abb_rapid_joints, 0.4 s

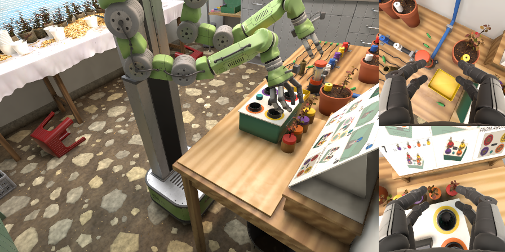R joints -38 3 60 49 120 107 -79, 593 67 183, 56 -11 -82, -20 -98 0, 56, tips 19 -36 147, 18 36 146, -18 36 147, -18 -36 147. L joints 26 -19 82 62 143 113 -127, 548 427 253, 49 24 -84, 44 -90 1, 61, tips 19 39 147, 18 -39 147, -18 -39 147, -18 39 147. Torso joints 734. Base. Camera 803 -691 707, -55 55 -63, 77 63 -11
T_ROB_R: MoveAbsJ [-38.2,3.3,60.1,48.8,120.4,106.7,-79.2], vmax, fine, tool0;
T_ROB_R: g_MoveTo 56.0;
T_ROB_R: Set_thumb [18.8,-36.2,146.8];
T_ROB_R: Set_index [18.4,35.8,146.4];
T_ROB_R: Set_middle [-18.4,35.9,146.8];
T_ROB_R: Set_ring [-18.4,-35.7,146.9];
T_ROB_L: MoveAbsJ [26.2,-18.8,82.2,61.9,143.3,112.6,-126.7], vmax, fine, tool0;
T_ROB_L: g_MoveTo 61.4;
T_ROB_L: Set_thumb [18.6,38.9,146.6];
T_ROB_L: Set_index [18.4,-38.5,146.7];
T_ROB_L: Set_middle [-18.4,-38.6,146.6];
T_ROB_L: Set_ring [-18.4,38.6,146.6];
Set_torso [734.1];
Set_base [0.0,0.0,0.0];

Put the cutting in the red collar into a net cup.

T_ROB_R: MoveAbsJ [-32.4,10.4,50.3,44.0,120.5,100.8,-68.3], vmax, fine, tool0;
T_ROB_R: g_MoveTo 56.7;
T_ROB_R: Set_thumb [18.8,-36.4,146.8];
T_ROB_R: Set_index [18.4,36.4,146.5];
T_ROB_R: Set_middle [-18.4,35.8,147.2];
T_ROB_R: Set_ring [-18.4,-35.6,147.0];
T_ROB_L: MoveAbsJ [26.3,-19.0,82.3,62.0,143.4,112.7,-126.8], vmax, fine, tool0;
T_ROB_L: g_MoveTo 61.3;
T_ROB_L: Set_thumb [18.6,38.2,146.6];
T_ROB_L: Set_index [18.4,-38.8,146.7];
T_ROB_L: Set_middle [-18.4,-38.9,146.6];
T_ROB_L: Set_ring [-18.4,39.5,146.5];
Set_base [0.1,0.0,0.0];
